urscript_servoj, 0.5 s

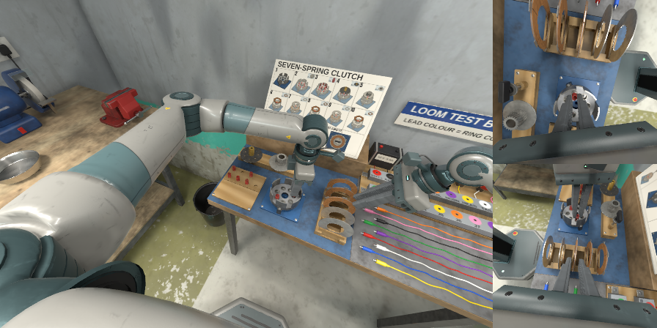R joints 82 57 -92 114 -82 57 -33, 549 -188 117, 4 50 -87, 100 -9 0, 18. L joints 80 17 -91 101 -100 88 7, 554 4 69, 0 0 -100, -97 -23 0, 12. Torso joints 716. Base. Camera 131 26 633, 63 24 -74, 35 -94 0
servoj([1.4272, 0.9941, -1.6067, 1.9954, -1.4363, 1.0018, -0.5694]) # right
rq_move(219) # right
servoj([1.3924, 0.3040, -1.5884, 1.7605, -1.7524, 1.5319, 0.1207]) # left
rq_move(230) # left
set_torso([0.716])
set_base([0.000, 0.000, 0.0000])

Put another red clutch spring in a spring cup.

servoj([1.3769, 0.3022, -1.5979, 1.7516, -1.7693, 1.5196, 0.1162]) # left
rq_move(238) # left
set_base([0.000, 0.000, 0.0003])
